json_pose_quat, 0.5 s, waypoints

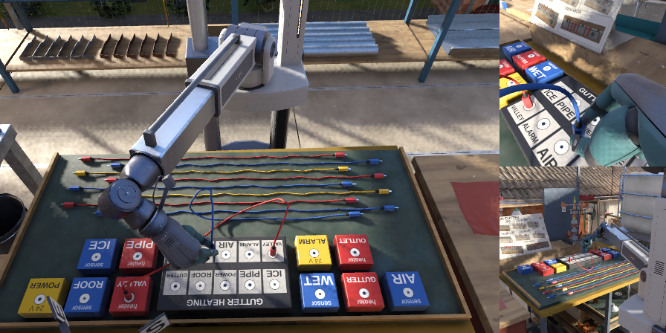R 760 -128 119, -28 52 -80, 89 46 -2, 0, tips 14 40 121, 16 62 122, 7 33 70, -7 28 63, -17 31 56. Base. Camera 1138 -62 849, -64 4 -77, 7 100 0
{"arm": {"position": [0.760, -0.128, 0.119], "rotation": [0.272, -0.497, -0.809, -0.157], "gripper": 0.000, "thumb": [0.014, 0.040, 0.121], "index": [0.016, 0.062, 0.122], "middle": [0.007, 0.033, 0.070], "ring": [-0.007, 0.028, 0.063], "little": [-0.017, 0.031, 0.056]}, "base": [0.000, 0.000, 0.000]}

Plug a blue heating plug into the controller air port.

{"arm": {"position": [0.760, -0.128, 0.112], "rotation": [0.270, -0.499, -0.809, -0.157], "thumb": [0.017, 0.052, 0.116], "index": [0.018, 0.050, 0.118], "middle": [0.007, 0.032, 0.069], "ring": [-0.008, 0.029, 0.062], "little": [-0.016, 0.031, 0.056]}}
